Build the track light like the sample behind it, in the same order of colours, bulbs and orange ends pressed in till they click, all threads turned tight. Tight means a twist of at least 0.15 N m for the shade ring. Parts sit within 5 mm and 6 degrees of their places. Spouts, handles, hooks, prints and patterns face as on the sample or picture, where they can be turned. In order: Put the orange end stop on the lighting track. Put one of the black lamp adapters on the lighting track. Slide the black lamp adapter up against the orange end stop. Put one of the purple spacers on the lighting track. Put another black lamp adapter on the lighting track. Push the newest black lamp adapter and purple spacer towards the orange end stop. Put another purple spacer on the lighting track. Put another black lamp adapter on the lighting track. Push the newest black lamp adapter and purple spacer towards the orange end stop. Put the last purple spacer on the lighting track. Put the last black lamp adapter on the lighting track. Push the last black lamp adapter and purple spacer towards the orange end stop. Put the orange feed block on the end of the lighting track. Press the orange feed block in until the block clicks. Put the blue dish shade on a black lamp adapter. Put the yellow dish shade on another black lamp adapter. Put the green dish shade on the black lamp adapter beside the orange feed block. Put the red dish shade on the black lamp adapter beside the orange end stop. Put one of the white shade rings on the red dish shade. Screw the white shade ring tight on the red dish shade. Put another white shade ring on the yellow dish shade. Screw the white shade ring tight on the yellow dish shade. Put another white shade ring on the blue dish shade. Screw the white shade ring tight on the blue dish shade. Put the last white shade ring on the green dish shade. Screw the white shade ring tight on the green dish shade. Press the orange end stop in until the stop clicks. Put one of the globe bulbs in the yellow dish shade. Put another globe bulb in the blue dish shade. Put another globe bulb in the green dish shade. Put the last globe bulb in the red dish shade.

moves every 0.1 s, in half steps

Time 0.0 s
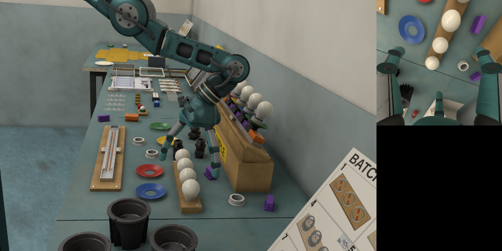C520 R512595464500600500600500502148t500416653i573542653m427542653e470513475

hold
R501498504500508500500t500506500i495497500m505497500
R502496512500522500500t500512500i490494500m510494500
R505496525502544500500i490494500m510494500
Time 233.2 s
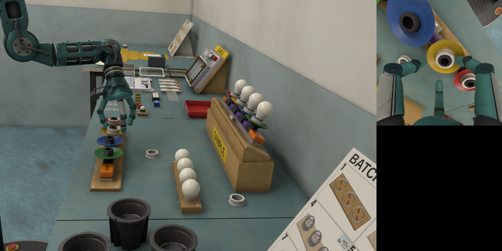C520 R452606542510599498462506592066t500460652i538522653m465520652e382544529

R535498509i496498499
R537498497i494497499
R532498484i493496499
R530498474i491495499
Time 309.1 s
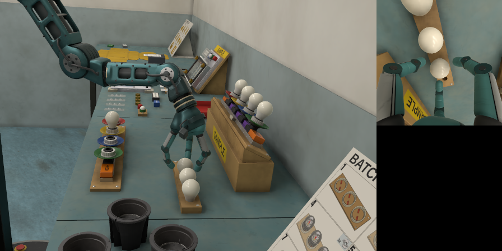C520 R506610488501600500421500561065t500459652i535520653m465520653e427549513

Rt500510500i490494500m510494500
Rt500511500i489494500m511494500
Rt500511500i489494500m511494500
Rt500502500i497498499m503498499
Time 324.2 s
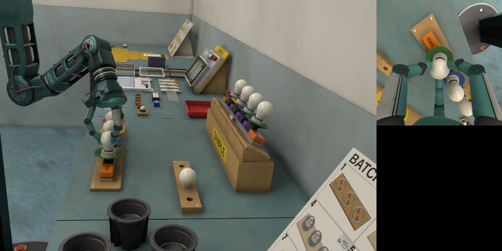C520 R451597495501600498439502579035t500474651i523513650m478513651e386575522

R500516500t500512495i484491493m516491493
R500506500t500499500i499500500m501500500
R500504500i501500500m499500500
Rt500499500i501501500m499501500
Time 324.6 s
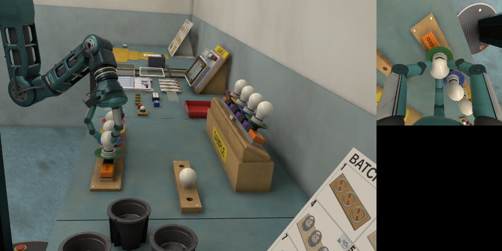C520 R451597495500600499439501579038t500473651i524514651m477513651e386575522

Rt500498500i501501500m499501500
R498504502500502500500t500497500i502501500m498501500
Rt500490501i508505501m491505501
Rt500487501i511507501m488507501
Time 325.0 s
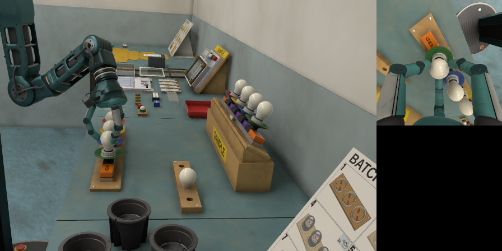C520 R451598496500600499440501580045t500469651i527516651m474515651e386575522

R502502500500502500500i508505501m490506501
R500498500t500496501m495503501
R500482500
R502464498t500501500
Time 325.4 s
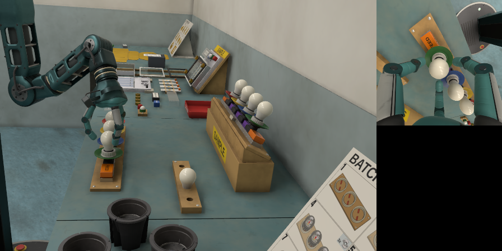C520 R451596496500600499441501581065t500459653i535520652m465520652e387575522

R511454495
R524454489
R555468479
R585488467
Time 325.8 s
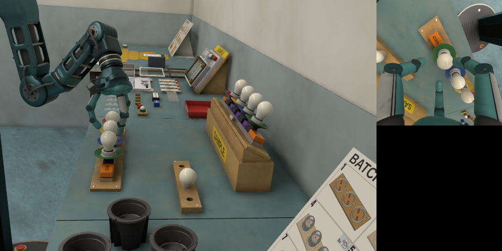C520 R457588493500600499441501581064t500460652i535520652m465520653e398574519

R607504458
R617512456500498500500
R619518456
R619520456500498498500
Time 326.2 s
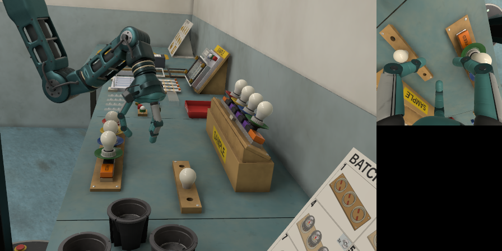C520 R480590484499600499440500580064t500460652i535520652m465520653e416567513

R617524458
R615528457500498498500
R594536465
R570540473
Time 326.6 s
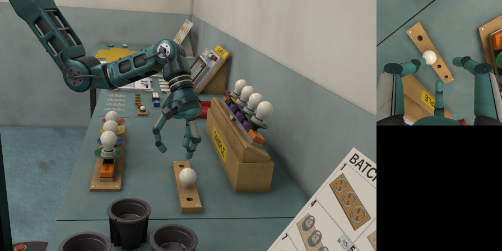C520 R503595475498600500439499579064t500460652i535520652m465520653e433556507

R538536485
R515524494
R502514500
hold
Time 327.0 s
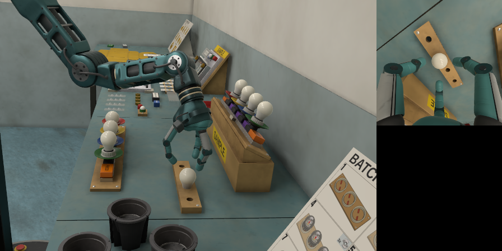C520 R508601473499600500439500579064t500460652i535520652m465520653e436553506

hold
hold
hold
R500520502500500498500
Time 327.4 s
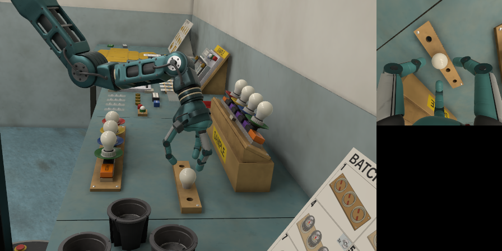C520 R509601473500600500439500579064t500460652i535520652m465520653e435554506

R500538502
R498546502
R500540500
R500526500
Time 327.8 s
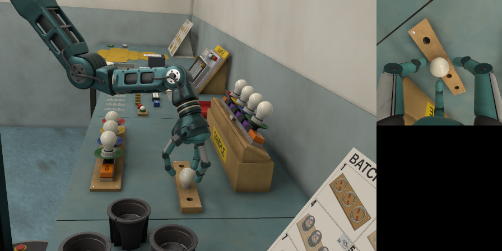C520 R508610473500600500439500579064t500460652i535520652m465520653e434555507

hold
hold
hold
Rt500505500i496498500m505497500
Rt500511500i491495500m510494500
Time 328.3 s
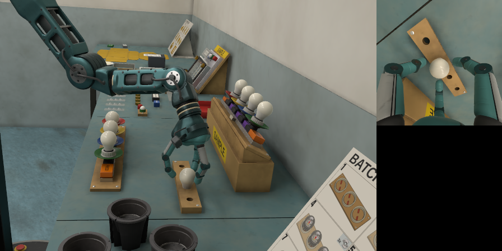C520 R508610473501600500439500579060t500462652i533519652m467519653e434555507

Rt500512500i490494500m511494500
Rt500512500i490494500m511494500
Rt500502500i497499500m504498499
Rt500511496i487492495m514492494
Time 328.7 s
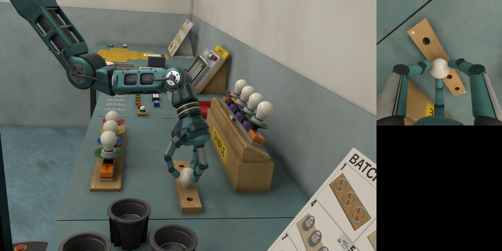C520 R508610473501600500439500579040t500472653i526515653m476514653e434555507

Rt500520491i475486487m525485486
Rt500526487i468482480m531482480
R500494500m530483481
R500484500i470483481
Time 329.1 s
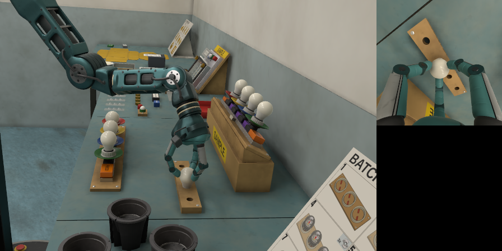C520 R508610473500600500439500579035t500475651i523513651m478513651e434555507

R499474504500498500500
R498466512
R495464536500496500500
R489466567500492500500
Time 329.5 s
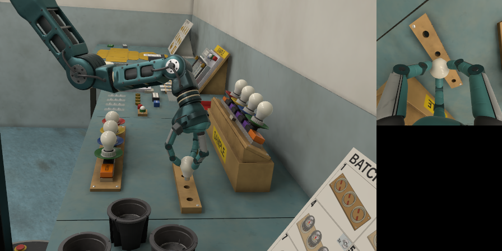C520 R508603478501600500437501578035t500475651i523513651m478513651e434556508

R481470596500484500500
R472474613500478500500
R463480620500474502500
R457484621500472502500
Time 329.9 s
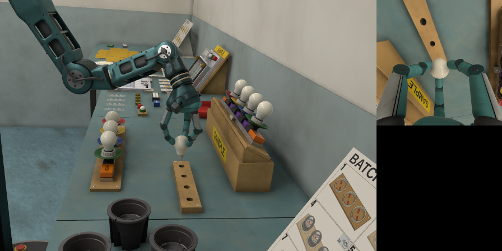C520 R502597502501600499425501566035t500475651i523513651m478513651e427562518

R449484618502472502500
R442486613502472500500
R434486610502472500500
R429486605500474502500
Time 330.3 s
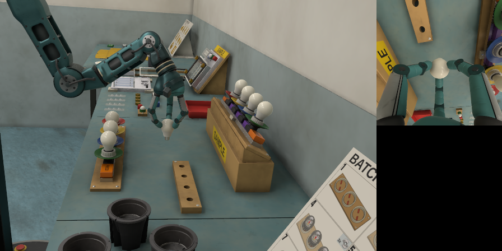C520 R489594526501600499413501550035t500475651i523513651m478513651e417568527

R421484600500474502500
R414484595502472502500
R407484588502472502500
R402484581502472502500
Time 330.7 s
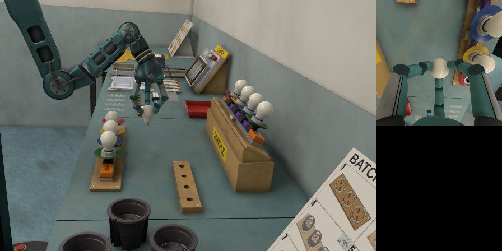C520 R471591546501600499405501532035t500475651i523513651m478513651e405571532

R395486572502474500500
R388488563500474502500
R394496550500478502500
R408506536502486502500
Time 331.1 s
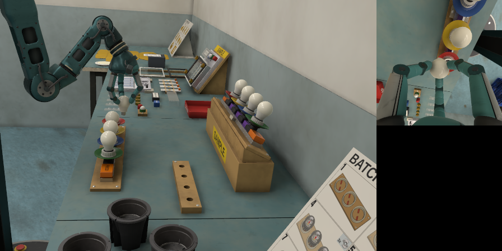C520 R449589559502600499401502515035t500475651i523513651m478513651e392574532

R434514521502492502500
R466516511
R489514505
hold
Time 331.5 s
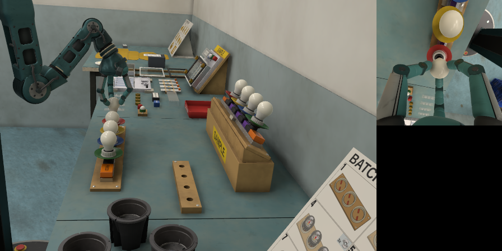C520 R442592561501600500401501512035t500475651i523513651m478513651e386575528

Ri471482481m528483482
Ri471482481
Ri471482481
Ri471482481
Ri471482481
Ri471482481
Ri471482481m528483482
R500502500i471482481m528483482
R502504500i471481481m528483482
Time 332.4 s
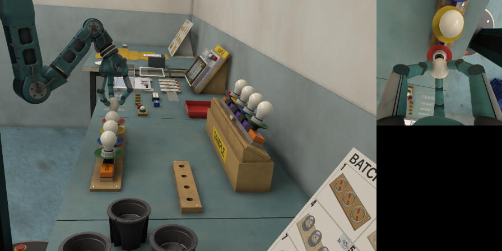C520 R442592561501600500401500512035t500475651i523513651m478513651e386575528

R502512500i471481481m528483482
R500520500i471481481m528483482
R498520500i471481481m528483482
Ri471481481m528483482
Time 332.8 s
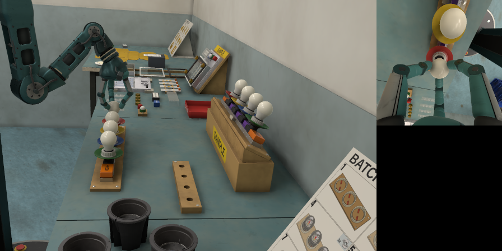C520 R442595561500600500401500512035t500475651i523513651m478513651e385575527

Ri471481481m528483482
Ri471481481m528483482
Ri471481481m528483482
R502504500i471481481m528483482
R502510500i471481481m528483482
